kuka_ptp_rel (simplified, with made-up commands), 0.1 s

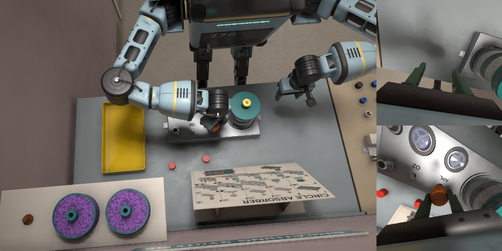R joints 112 33 -98 117 88 -83 -136, 405 -107 102, 1 0 -100, -65 76 0, 39. L joints 123 48 -105 137 -88 80 -90, 328 181 131, 0 0 -100, 4 -100 0, 65. Torso joints 457. Base. Camera 736 -205 1133, -31 0 -95, 7 100 -2

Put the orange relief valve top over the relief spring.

R: PTP_REL {A1 -0.12, A2 -0.08, A3 -0.07, A4 -0.14, A5 -0.13, A6 0.08, A7 -0.04}
R: GRIP(32.2)
